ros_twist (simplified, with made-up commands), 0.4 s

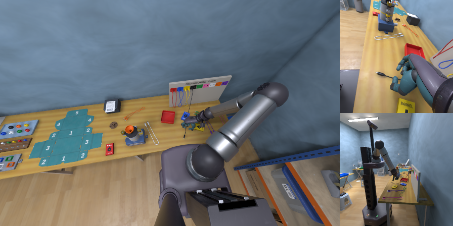R 349 -27 60, -29 14 -95, 44 90 0, 10, tips 18 29 106, 17 65 108, 6 43 74, -10 40 66, -21 39 60. Base. Camera 10 145 902, 51 -5 -86, -10 -99 0

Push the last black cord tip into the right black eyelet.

twist: {linear: {x: -0.001, y: -0.002, z: -0.004}, angular: {x: 0.00, y: 0.00, z: 0.00}}
gripper: {position: 0.010}
thumb: {thumb_x: 0.000, thumb_y: 0.000, thumb_z: 0.000}
index: {index_x: 0.000, index_y: 0.000, index_z: 0.000}
middle: {middle_x: 0.000, middle_y: 0.000, middle_z: 0.000}
ring: {ring_x: 0.000, ring_y: 0.000, ring_z: 0.000}
little: {little_x: 0.000, little_y: 0.000, little_z: 0.000}
cmd_vel: {linear: {x: 0.000, y: 0.000}, angular: {z: 0.000}}
